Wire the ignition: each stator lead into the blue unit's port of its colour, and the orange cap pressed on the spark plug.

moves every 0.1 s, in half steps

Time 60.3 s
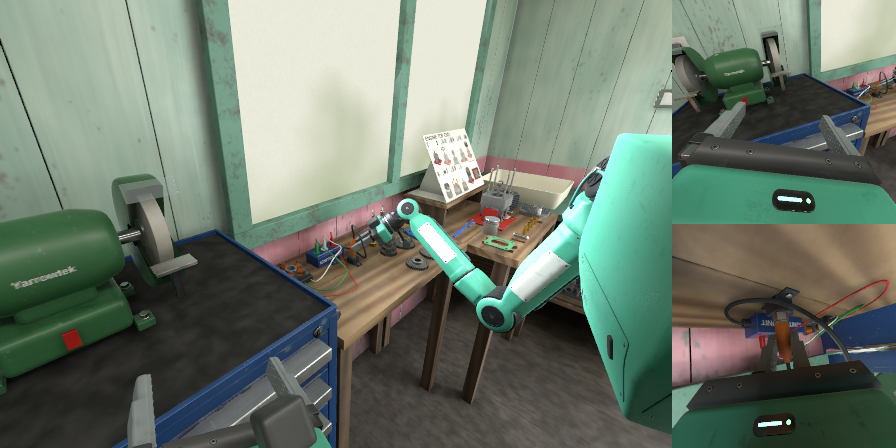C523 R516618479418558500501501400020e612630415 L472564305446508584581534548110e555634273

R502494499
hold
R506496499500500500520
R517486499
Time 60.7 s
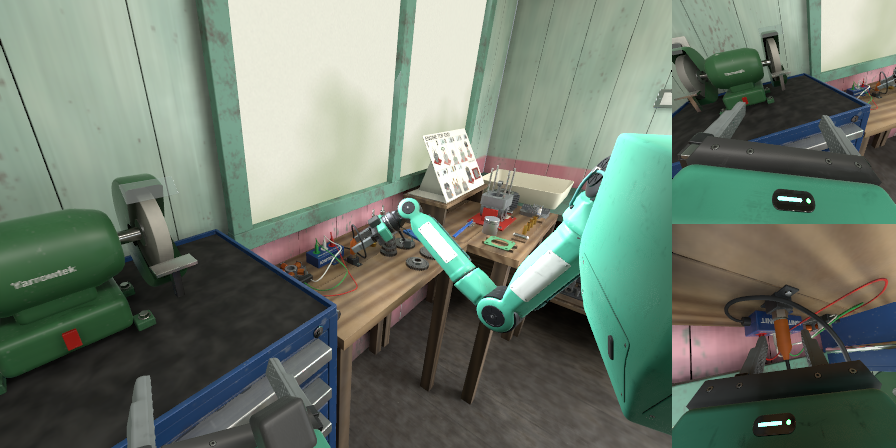C523 R517617479418557500501501400050e613630415 L472564305446508584581534548110e555634273

R530474499
R547458501500500496500e506498513
R555448501499500489500
R560436501500500480500
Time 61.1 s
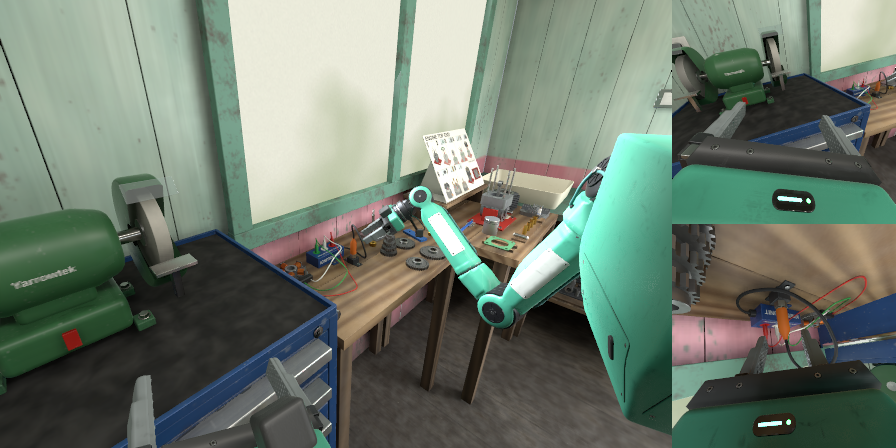C523 R527608479421562500501501400050e615630418 L472564305446508584581534548110e555634273

R562430500500500471500
R557428500500500471500e513462591
R548430500499500474500e528454604
R536442501499500478500e529454592
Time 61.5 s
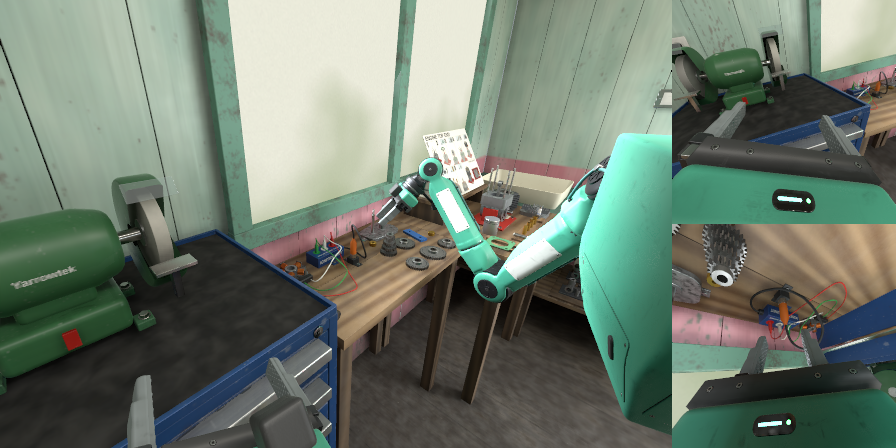C523 R537594479434575500501501400050e618623436 L472564305446508584581534548110e555634273

R525456502500500485500e522458571
R514476498500500491500e513476538
R505490498
hold
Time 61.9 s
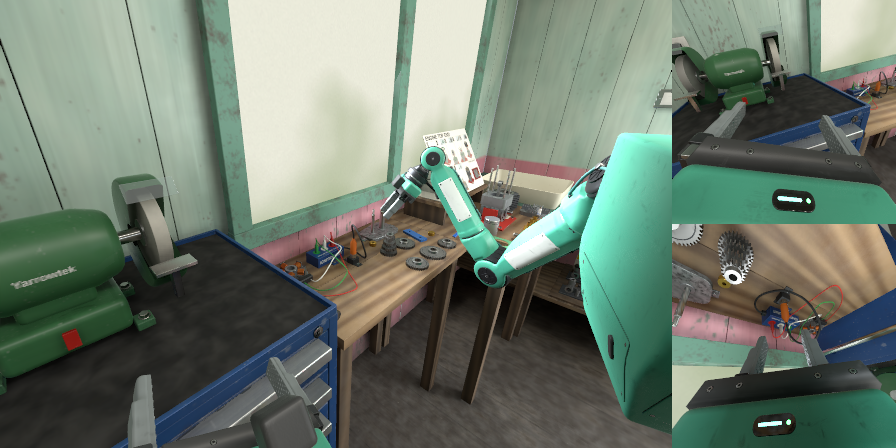C523 R540588479440580500501501400050e621617446 L472564305446508584581534548110e555634273

hold
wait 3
R501500497
hold
hold
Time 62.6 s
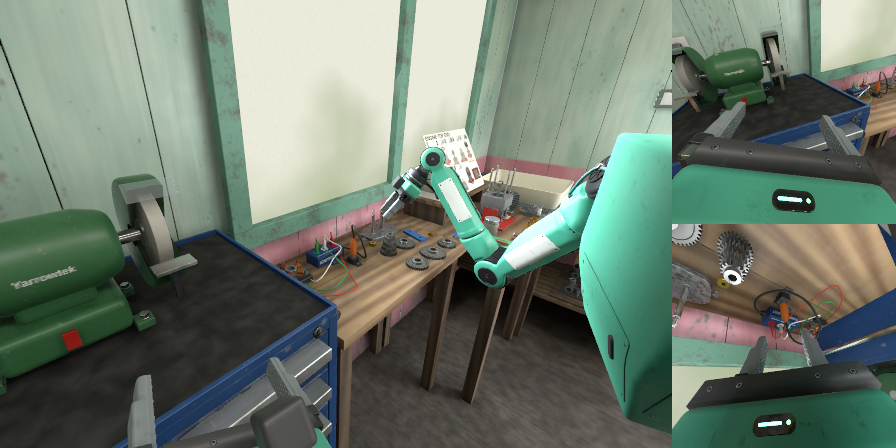C523 R540589479440580500501501400050e621617445 L472564305446508584581534548110e555634273

hold
hold
hold
hold
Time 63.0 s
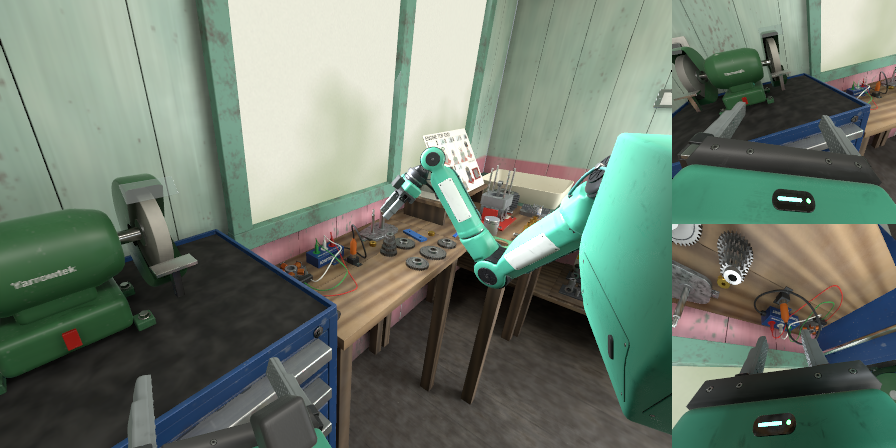C523 R540589479440580500501501400050e621617445 L472564305446508584581534548110e555634273

hold
hold
hold
hold
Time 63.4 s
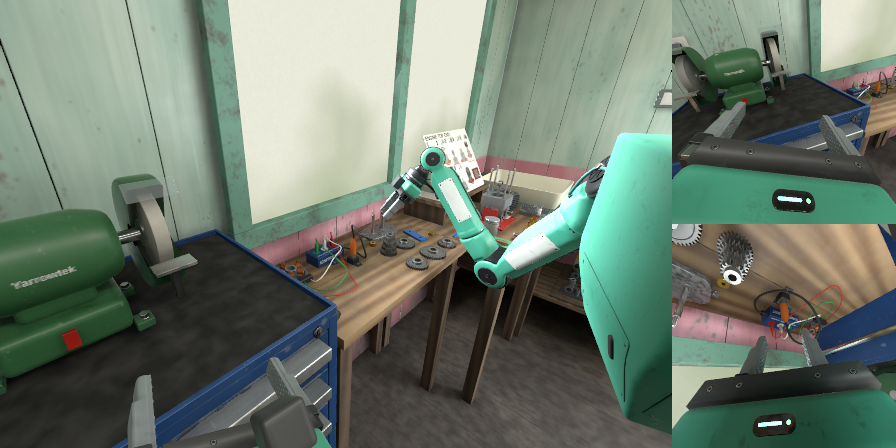C523 R540589479440580500501501400050e621617445 L472564305446508584581534548110e555634273

done
